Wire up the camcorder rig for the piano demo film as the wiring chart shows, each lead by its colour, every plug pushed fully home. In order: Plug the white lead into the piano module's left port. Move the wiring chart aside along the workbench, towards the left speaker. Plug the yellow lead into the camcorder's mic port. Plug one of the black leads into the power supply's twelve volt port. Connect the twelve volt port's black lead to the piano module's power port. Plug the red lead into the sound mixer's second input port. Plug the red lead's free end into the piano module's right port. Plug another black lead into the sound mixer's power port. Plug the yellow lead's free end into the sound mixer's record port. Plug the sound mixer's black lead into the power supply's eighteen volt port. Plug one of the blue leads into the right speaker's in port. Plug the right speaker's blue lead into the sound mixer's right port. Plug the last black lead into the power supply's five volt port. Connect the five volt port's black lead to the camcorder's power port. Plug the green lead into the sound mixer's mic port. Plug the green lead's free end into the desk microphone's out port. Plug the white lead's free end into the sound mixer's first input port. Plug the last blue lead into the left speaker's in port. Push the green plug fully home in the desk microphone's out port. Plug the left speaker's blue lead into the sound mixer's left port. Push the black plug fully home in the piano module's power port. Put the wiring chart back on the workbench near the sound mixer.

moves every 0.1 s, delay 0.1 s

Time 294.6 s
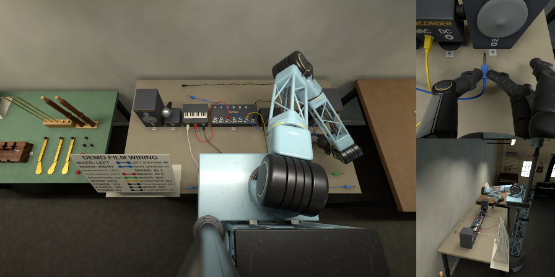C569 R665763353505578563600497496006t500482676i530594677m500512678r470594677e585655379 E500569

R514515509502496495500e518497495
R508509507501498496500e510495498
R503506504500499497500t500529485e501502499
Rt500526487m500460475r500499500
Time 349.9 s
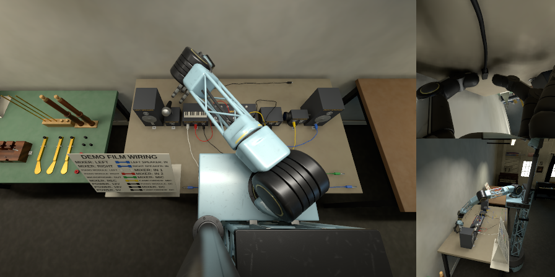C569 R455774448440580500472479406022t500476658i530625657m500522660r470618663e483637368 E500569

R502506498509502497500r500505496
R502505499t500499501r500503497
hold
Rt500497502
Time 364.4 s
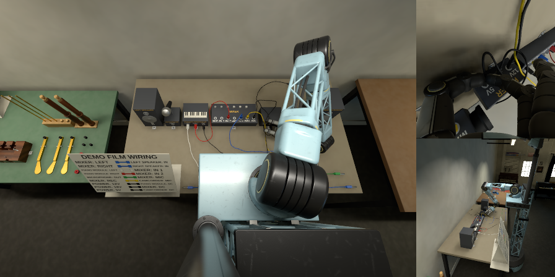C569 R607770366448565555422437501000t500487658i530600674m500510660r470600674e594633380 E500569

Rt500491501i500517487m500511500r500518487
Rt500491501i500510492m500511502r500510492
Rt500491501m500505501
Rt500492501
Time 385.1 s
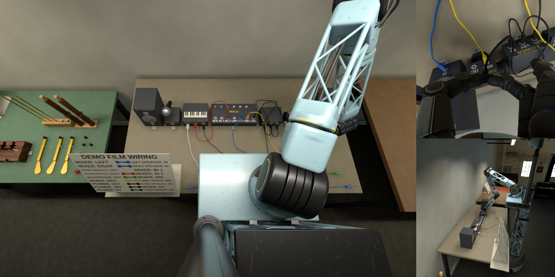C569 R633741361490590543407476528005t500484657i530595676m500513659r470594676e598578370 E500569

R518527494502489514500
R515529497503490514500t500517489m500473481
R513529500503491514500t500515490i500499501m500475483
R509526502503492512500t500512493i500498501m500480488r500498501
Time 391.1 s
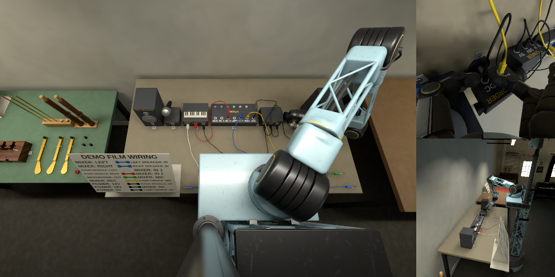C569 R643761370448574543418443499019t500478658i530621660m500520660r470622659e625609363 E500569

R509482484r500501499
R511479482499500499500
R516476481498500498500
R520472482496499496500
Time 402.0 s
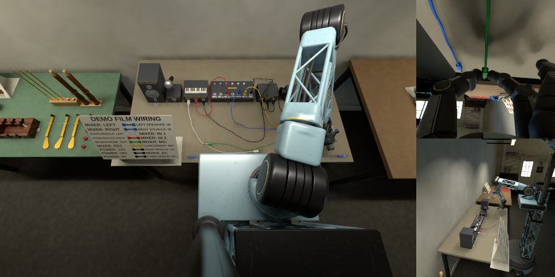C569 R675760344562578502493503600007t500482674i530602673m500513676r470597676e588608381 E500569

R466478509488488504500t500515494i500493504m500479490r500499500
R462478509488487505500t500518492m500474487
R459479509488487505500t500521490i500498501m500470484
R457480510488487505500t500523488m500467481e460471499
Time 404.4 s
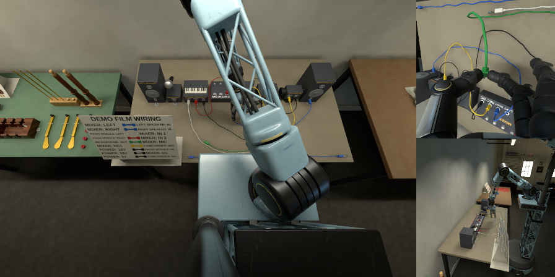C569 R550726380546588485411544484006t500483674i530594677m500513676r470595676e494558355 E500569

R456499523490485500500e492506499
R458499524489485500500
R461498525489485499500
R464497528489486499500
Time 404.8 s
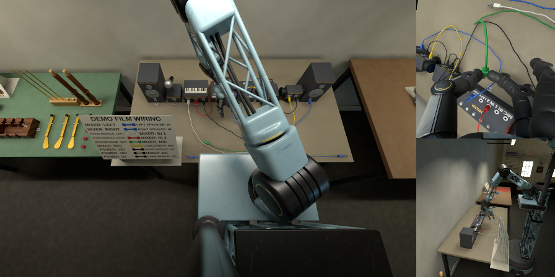C569 R534725389550585482417540461006t500483674i530594677m500513676r470595676e491560355 E500569

R466497530489486499500
R469497531488486498500
R472498532488486498500
R475499534488486498500e495526511
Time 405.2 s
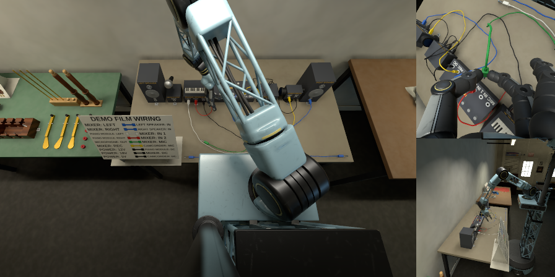C569 R520723402556580479429533437006t500483674i530594677m500513676r470595676e490566358 E500569

R478500535488486498500
R481503534488487498500
R484508533488487498500
R488515531487487497500
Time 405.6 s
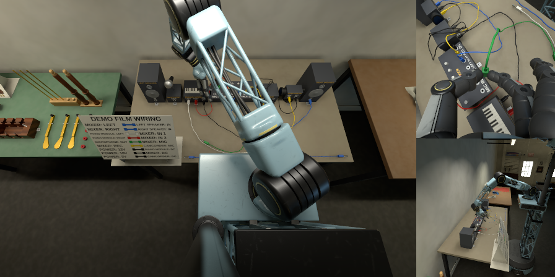C569 R510724418563574476447519418006t500483674i530594677m500513676r470595676e489583366 E500569

R490522528487488497500
R494528523489490498500
R496530516491491498500
R498528510493493498500
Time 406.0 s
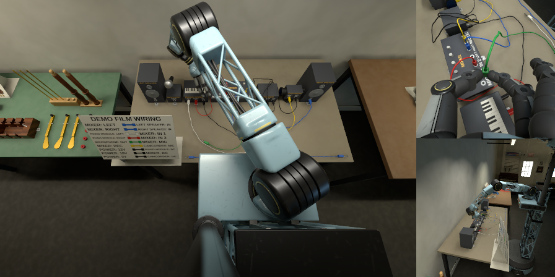C569 R506734428570567473460505408006t500483674i530594677m500513676r470595676e489606371 E500569

R499524506495495499500
R501517503497497500500
R501510501499498500500t500525488m500465480r500499500
Rt500520491i500497501m500471485r500496501
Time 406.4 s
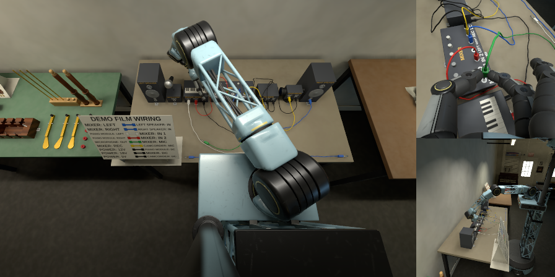C569 R506742430572564473465499406006t500483674i530594677m500513676r470594677e489617373 E500569

Rt500514494i500494502m500479490r500494502
Rt500511496i500497501m500484493r500497501
Ri500501500r500501500
Ri500503499r500503499
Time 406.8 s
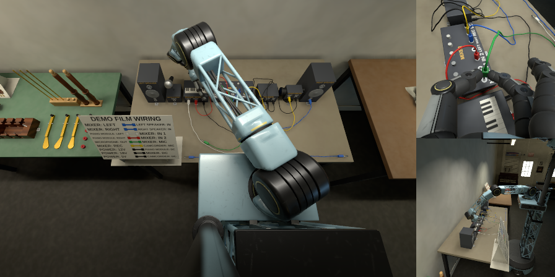C569 R506742430572564473465500406007t500482675i530590678m500513676r470590678e489616373 E500569

hold
R500500499
Ri500502499r500502499
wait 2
R501502499
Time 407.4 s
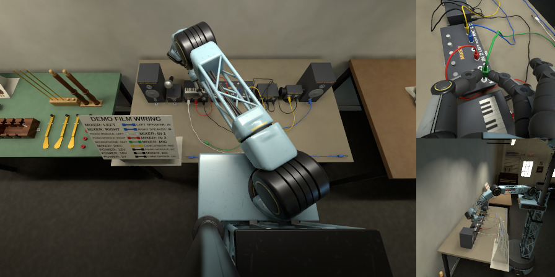C569 R506742430572564473465500406007t500482675i530594676m500513676r470594676e489616373 E500569

R501506499
R501509499
R501511500499500500500
R501512500
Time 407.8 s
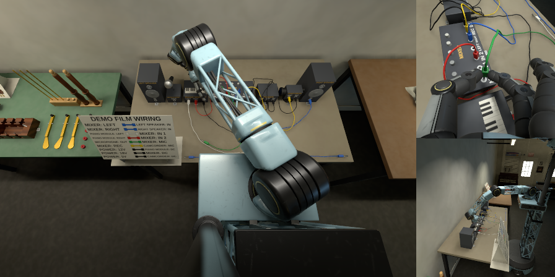C569 R506745430572564473465500406007t500482675i530594676m500513676r470594676e489620373 E500569

R502511499
R501509499
R500508500
R500507500
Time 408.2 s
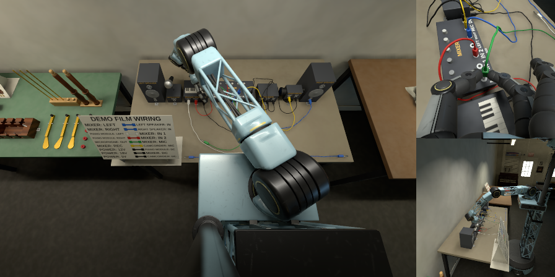C569 R507749430572564473465499406007t500482675i530594676m500513676r470594676e490623373 E500569

R500505500
hold
hold
R500500500
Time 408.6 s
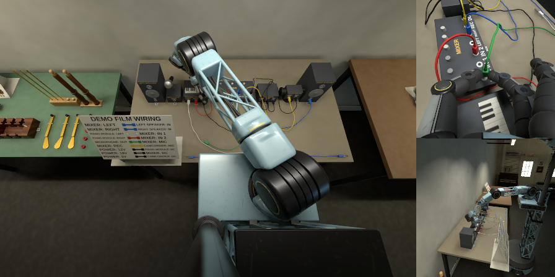C569 R506751430572564473465499406007t500482675i530594676m500513676r470594676e490625373 E500569

hold
hold
R500502500
R500505499
R501506499
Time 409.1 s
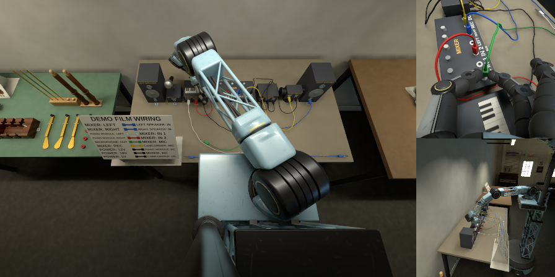C569 R506752430572564473465499406007t500482675i530594676m500513676r470594676e490626373 E500569

R501507500t500514494m500482492
Rt500517493m500477489r500501500
R501504499t500520491m500473486
Rt500522489m500469483
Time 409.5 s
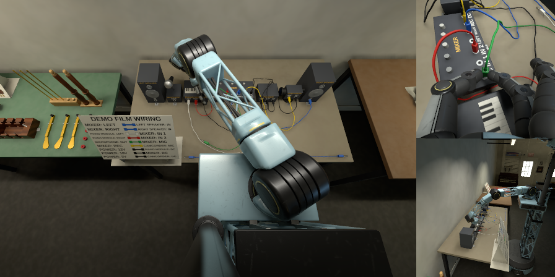C569 R507754430572564473465499406007t500483675i530594676m500513676r470595676e490628373 E500569

Rt500525488m500465480
Rt500527486m500462477
hold
R501500499t500527486m500461477
R502500499
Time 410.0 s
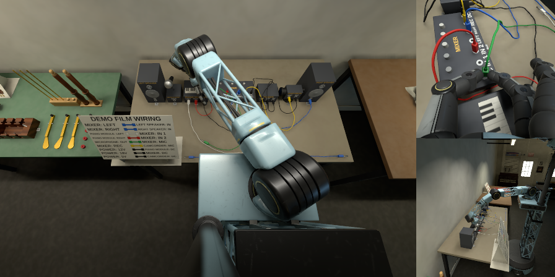C569 R507754430572564473465499406006t500484674i530594676m500513676r470595676e490628373 E500569

R502502499
R501504499t500525488m500465480r500499500
R501507499t500527486m500461477
R501508499
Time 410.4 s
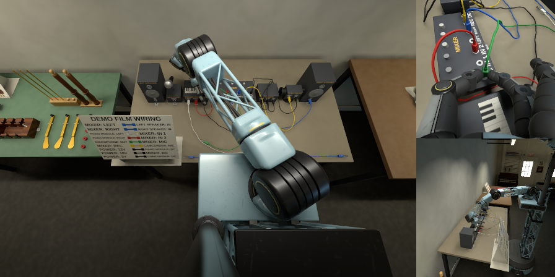C569 R507754430572564473465499406006t500484674i530594676m500513676r470594676e490629373 E500569

hold
R502506498
hold
hold
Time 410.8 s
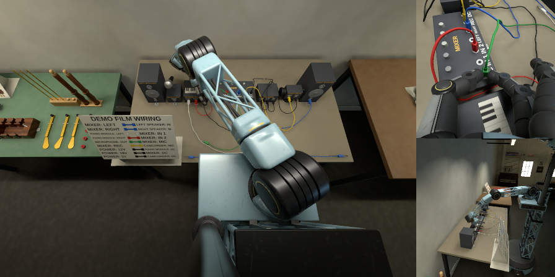C569 R507755430572564473465499406006t500484674i530594676m500513676r470594676e490629373 E500569

R501503499t500521490m500470484
R501501499t500507497m500489496
R502498498t500499500m500499500
R502495498m500501500
R503491498
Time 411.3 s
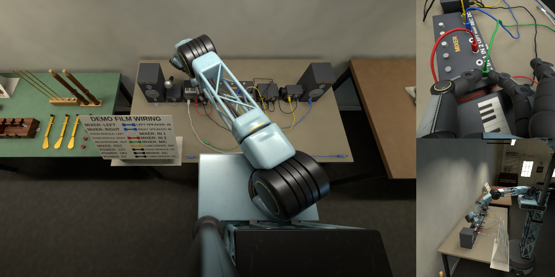C569 R507754429572564473465499406010t500481675i530594676m500514677r470594676e490627373 E500569

R504488498t500501499
R504489498t500499499m500502499
R502492499
R501496500t500497501i500510495m500504501r500510495
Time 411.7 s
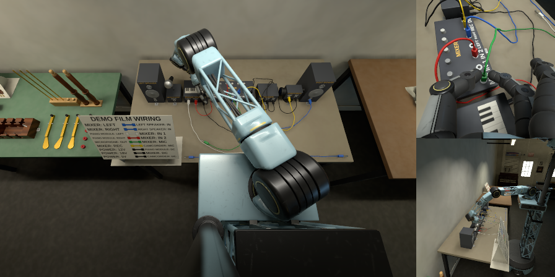C569 R508749429572564473465499406012t500480674i530594676m500516676r470594676e490622373 E500569

R499498500t500497501i500517491m500505502r500517491
R500499500t500498501i500528482m500503502r500529482
Rt500503501m500498501
hold
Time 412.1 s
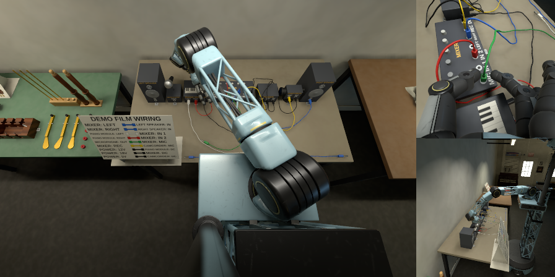C569 R508749429572564473465499406017t500478675i530621661m500519678r470621660e490621373 E500569

Rt500504500i500504496m500496500
Rt500505500m500496500
Rt500505500m500496500
Rt500504500m500496500
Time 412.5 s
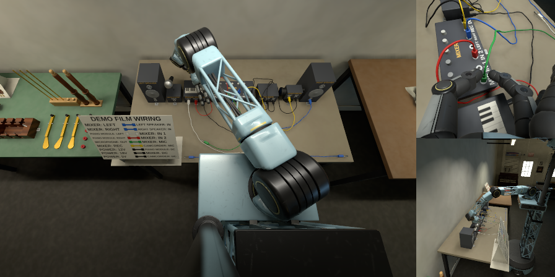C569 R508749429572564473465499406007t500484676i530624657m500514678r470623658e490622373 E500569

Rt500505500m500495500
Rt500499500
Rt500499500m500495500
R500501499m500495500
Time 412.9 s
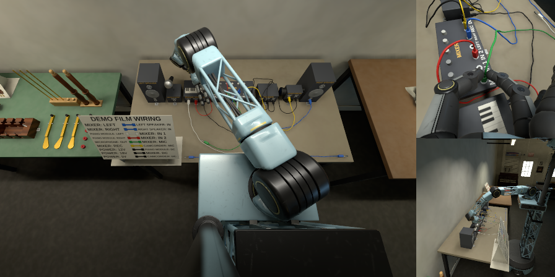C569 R508749429572564473465499406002t500484676i530624657m500510678r470623658e490622373 E500569

R500504500m500495500
R501507500t500508497i500499501m500491496r500501499
R501511500t500520491i500496504m500474485r500498502
R501514499t500530485i500493506m500460473r500494505
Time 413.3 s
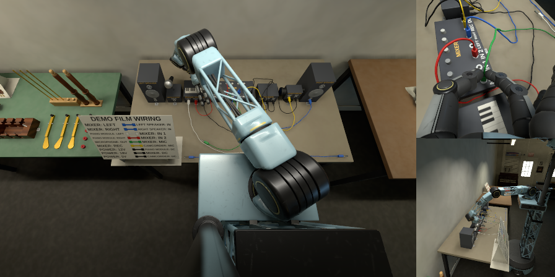C569 R508751429572564473465499406000t500485676i530623658m500508678r470622659e490624374 E500569

R501515499t500531483i500492506m500456470r500491507
R501513499i500492506m500457470r500491507
Ri500492506r500494504
Ri500492505r500498502
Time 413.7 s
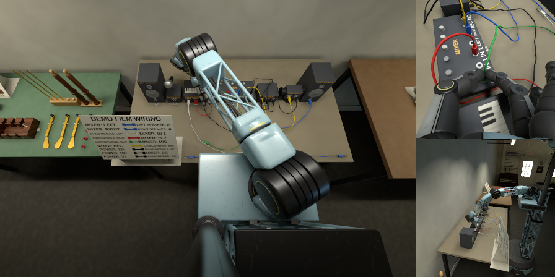C569 R508753430572564473465499406000t500486675i530614666m500508678r470609670e490627374 E500569

R501508499i500492505
Rt500530484i500492505r500501499
Ri500492505r500499501
R501503499i500492504r500496502
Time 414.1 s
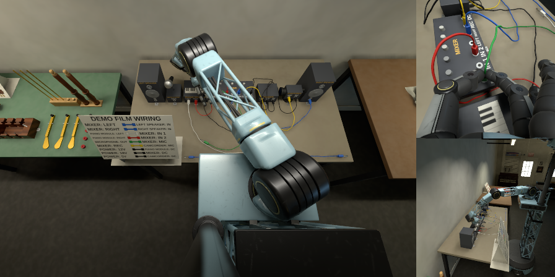C569 R508753430572564473465499406000t500486675i530603672m500508678r470608670e490627374 E500569

R501499499t500529484i500493503m500457471
Rt500521489i500503498m500469480r500503498
Rt500505497i500515491m500492494r500513491
R500500499t500493500i500522486m500510500r500514490
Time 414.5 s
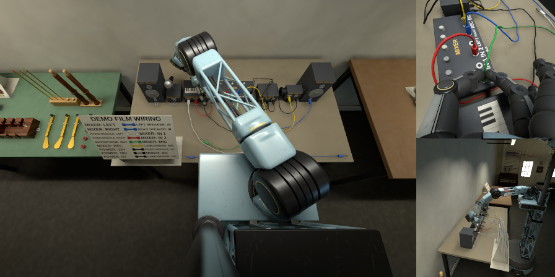C569 R508753429572564473465499406000t500485675i530604671m500509677r470610669e490626373 E500569

Rt500491501i500519487m500513501r500512491
Rt500491501i500513490m500514501r500510492
Rt500495501i500506495m500506501
Rt500499500
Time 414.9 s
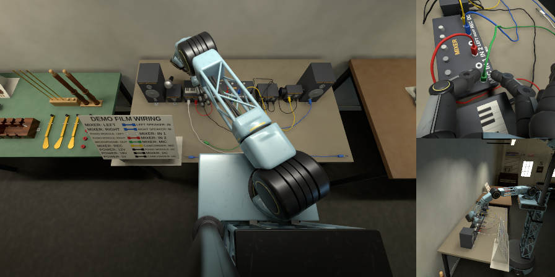C569 R508753429572564473465499406022t500477676i530624658m500522678r470624658e490625373 E500569

R500499500m500499500
R499496501
R497492501t500498500m500502500
R495483502
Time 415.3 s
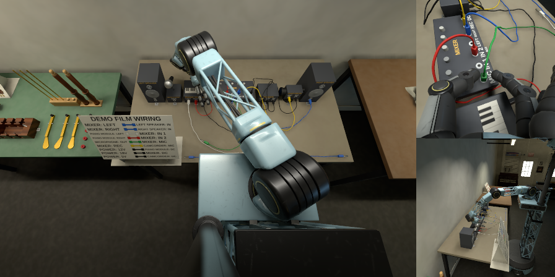C569 R507751429572564473465499406021t500477676i530624657m500522678r470624658e490624373 E500569

R494474502500500501500
R495467501501500503500e497465498
R498464499503500505500e497452495
R503466496505500507500e500443492
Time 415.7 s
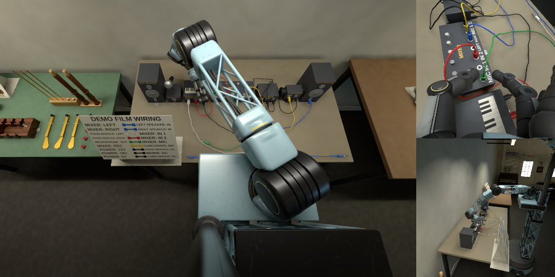C569 R505739429569568475466500406025t500475676i530624657m500523678r470624658e489609372 E500569

R507470493505499510500e507439492
R510475490506498513500
R511479488507498515500
R512484484508497515500
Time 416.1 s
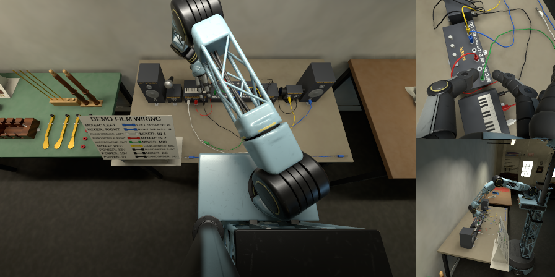C569 R508729426559579482468503405025t500475676i530624657m500523678r470624658e492589369 E500569

R512487482508497515500
R513491478507496515500
R514494476506495515500
R513498473505495515500
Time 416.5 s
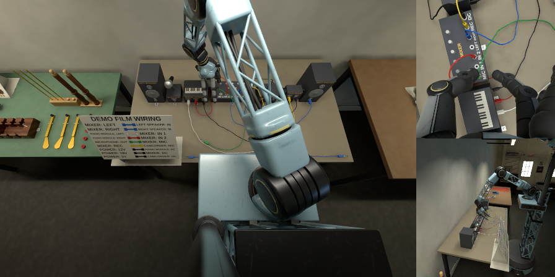C569 R514725417538592497473508404025t500475676i530624657m500523678r470624658e504561362 E500569

R513501470505495515500
R513504467505494515500
R514505465504494514500
R514508463503494514500
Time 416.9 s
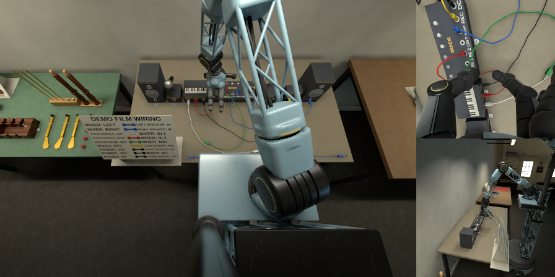C569 R519726403518598506480510403025t500475676i530624657m500523678r470624658e514550359 E500569

R514511462503493515500
R515514458502493515500
R516515456501493516500
R516517454500492516500e557511519
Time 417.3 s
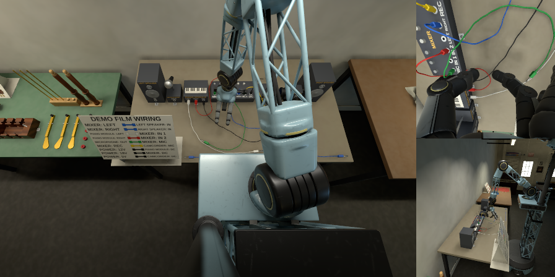C569 R524731385495599511487510401025t500475676i530624657m500523678r470624658e527548362 E500569

R516519452499492516500e563519522
R516520452498493517500e562526523
R515520453497494517500e564532522
R514522453497494517500e560539522
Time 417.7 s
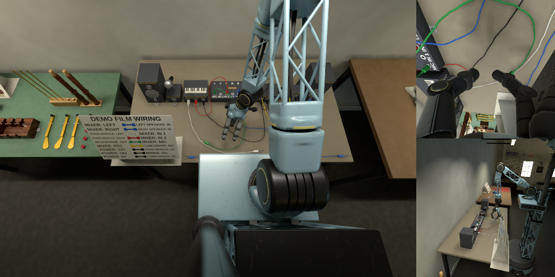C569 R530739364471595508496507400025t500475676i530624657m500523678r470624658e550558371 E500569

R515524453497494517500e560547521
R514526456496495517500e567552517
R513527461495496517500e572555510
R511527469496497515500e565553504
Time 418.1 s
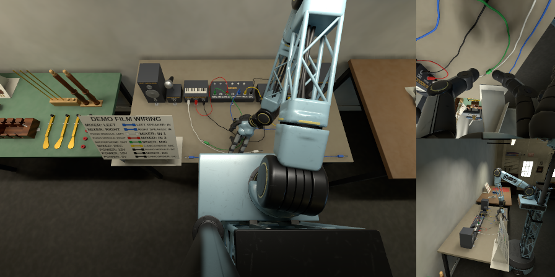C569 R534749346448586501502502400025t500475676i530624657m500523678r470624658e576579378 E500569

R508524477496498513500e551547501
R505519486497498509500e533534500
R503514492498498506500e521524499
R502508496e510514499
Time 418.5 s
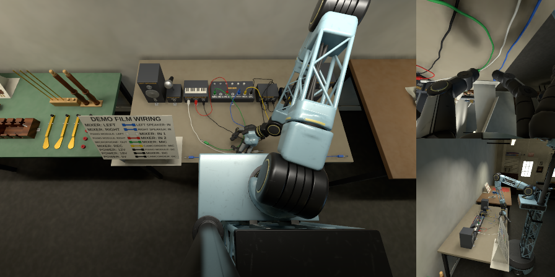C569 R536757339437577496504498400025t500475676i530624657m500523678r470624658e591594378 E500569

R501503499500500501500e503505500
hold
hold
R501507500
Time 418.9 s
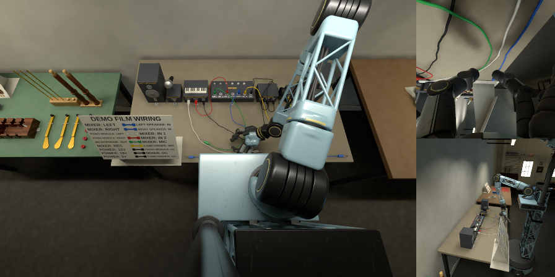C569 R536757338436577496504498400025t500475676i530624657m500523678r470624658e592595378 E500569

R503514499
R504522498
R504526499
R503524498
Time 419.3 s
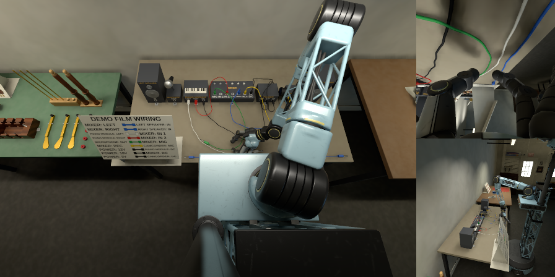C569 R537766338436576496505498400025t500475676i530624657m500523678r470624658e594604379 E500569

R501518499
R497511499
R493506499500502499500
R486503497500504499500
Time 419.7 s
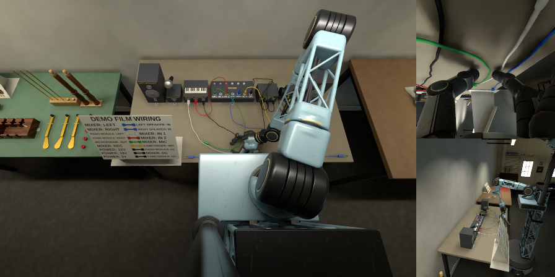C569 R536771338436577497503499400024t500476675i530624657m500523678r470624658e594610380 E500569

R478502495500505500500
R473502495499507500500
R472502497499509500500t500498501
R472502499500511500500
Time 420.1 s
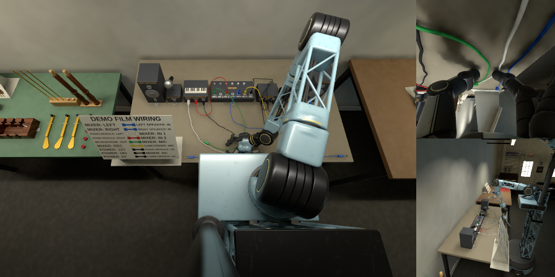C569 R526771336436577503493498400023t500476675i530624657m500523678r470624658e590614381 E500569

R472502500500513500500t500497502e490516505
R472502502499514500500
R473502504499515500500t500496502
R473503506500514500500
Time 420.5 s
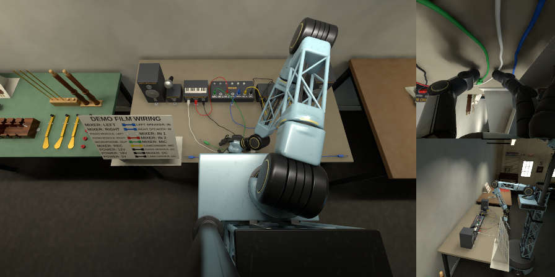C569 R517771337437577515476498403024t500476675i530624657m500523678r470624658e587619383 E500569

R474503508500512500500
R474503509499510500500e484512504
R474503510499508500500t500496502e487510503
R476503511500507500500e486509503
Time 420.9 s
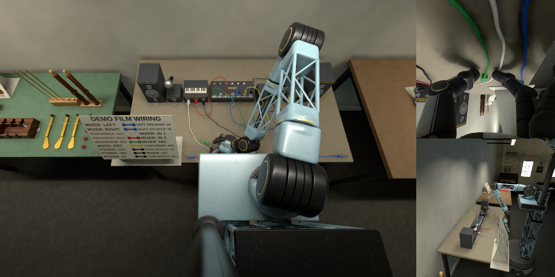C569 R505771342442577526458499409024t500476676i530624657m500523678r470624658e578626385 E500569

R478503510499506501500t500496502e485507503
R484504508499503501500e488505502
R491505504499501500500t500496501e493504501
R494505503
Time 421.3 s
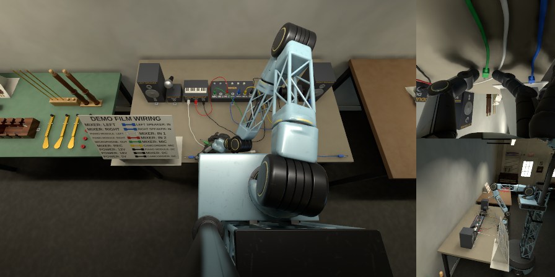C569 R499770344443577530453499412025t500475676i530624657m500523678r470624658e574626386 E500569

R495505502499500501500
hold
hold
Rt500499501m500498500
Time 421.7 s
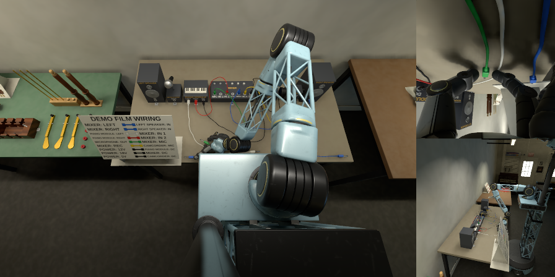C569 R498771345443577530452499412025t500475676i530624657m500523678r470624658e573627386 E500569

Rt500504501m500495500
R498505501t500504500
R498505501t500504500m500495500
Rt500505500m500495500
Rm500495500
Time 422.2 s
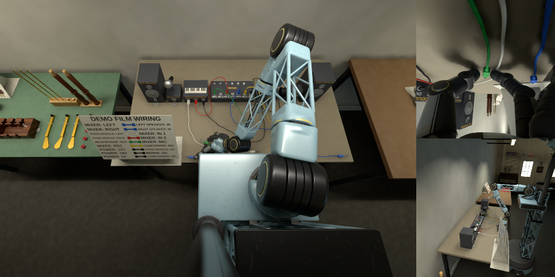C569 R498771345443576530452500412018t500477676i530624657m500519678r470624658e573627386 E500569

Rm500494500
Rt500505500m500494500
Rm500494499
Rt500505500m500497499
